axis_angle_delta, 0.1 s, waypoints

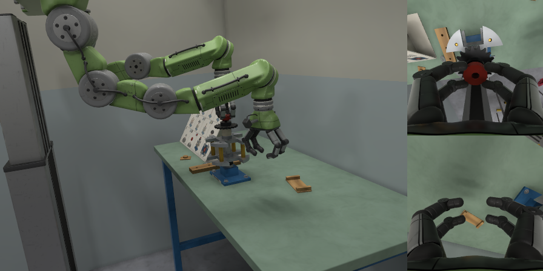R 585 -323 151, 1 1 -100, -41 91 0, 36, tips 18 -26 130, 18 26 130, -18 27 131, -18 -26 131. L 561 -76 235, 0 -1 -100, -17 -99 1, 27, tips 18 22 130, 18 -20 131, -18 -19 131, -18 20 131. Base. Camera 96 -1195 485, 31 92 -25, 94 -34 -8

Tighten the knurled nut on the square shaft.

right position: 0.0 0.0 0.0; rotation: -0.97 -0.20 -0.15 0.1; gripper: 3.6; thumb: 0.0 0.0 0.1; index: 0.0 0.0 0.0; middle: 0.0 0.2 0.0; ring: 0.0 0.0 0.0
left position: -0.1 -0.1 0.0; rotation: -0.02 0.04 -1.00 1.1; gripper: 1.1; thumb: 0.0 -0.5 -0.2; index: 0.0 0.9 -0.4; middle: 0.0 0.7 -0.4; ring: 0.0 -0.9 -0.4
base: -0.1 0.0 0.0
